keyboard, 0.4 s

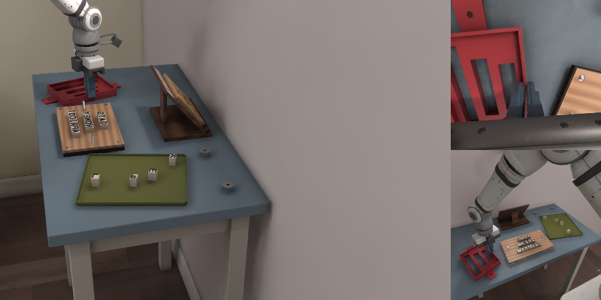R -361 707 1551, -1 100 0, 60 0 -80, 4. Base. Camera 1596, 2 49 87, 100 -5 0

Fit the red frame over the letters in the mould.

> r15 x4
